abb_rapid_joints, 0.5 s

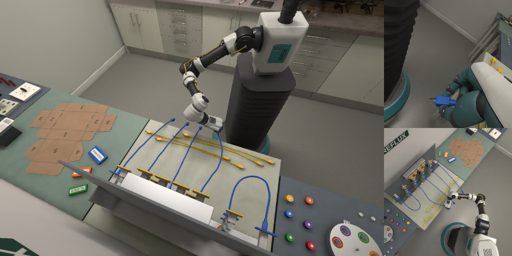R joints 2 60 110 105 -86 -59, 337 -309 850, -16 16 -97, 14 98 14, 1, tips 14 35 124, 17 59 125, 7 43 69, -10 40 61, -21 40 55. Torso joints 313. Base. Camera 914 -405 1679, -57 -5 -82, -3 100 -4
MoveAbsJ [1.9,60.0,110.4,105.1,-85.6,-59.4], vmax, fine, tool0;
g_MoveTo 1.3;
Set_thumb [13.6,34.9,123.6];
Set_index [17.0,59.2,124.9];
Set_middle [6.6,43.3,68.6];
Set_ring [-9.8,39.9,61.1];
Set_little [-21.3,39.6,55.3];
Set_torso [313.5];
Set_base [0.0,0.0,0.0];

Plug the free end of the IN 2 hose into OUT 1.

MoveAbsJ [8.1,55.4,120.4,89.6,-73.9,-20.2], vmax, fine, tool0;
g_MoveTo 0.0;
Set_thumb [19.3,63.0,111.6];
Set_index [20.9,31.7,111.3];
Set_middle [6.7,43.9,63.7];
Set_ring [-9.8,40.9,57.6];
Set_little [-20.7,40.7,52.4];
Set_base [0.1,0.2,0.0];
